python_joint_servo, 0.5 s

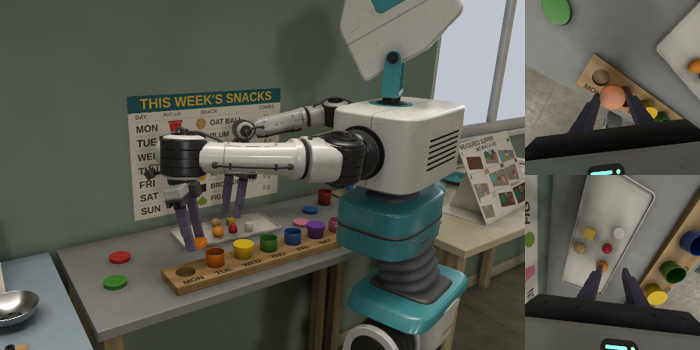R joints 91 0 -101 59 -78 71 -31, 533 69 92, 1 19 -98, -100 4 0, 44. L joints 96 57 -105 95 -76 85 -114, 434 300 102, -19 -10 -98, 50 -87 -1, 58. Torso joints 386. Base. Camera -425 1019 633, 63 -72 -30, -75 -66 2
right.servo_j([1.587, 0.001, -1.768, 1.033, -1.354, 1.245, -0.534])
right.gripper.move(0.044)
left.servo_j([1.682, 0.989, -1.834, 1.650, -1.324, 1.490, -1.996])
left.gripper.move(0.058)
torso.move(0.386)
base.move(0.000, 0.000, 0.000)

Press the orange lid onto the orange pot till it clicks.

right.servo_j([1.556, -0.020, -1.796, 0.913, -1.367, 1.286, -0.663])
left.servo_j([1.649, 0.903, -1.813, 1.634, -1.287, 1.477, -1.933])
left.gripper.move(0.048)
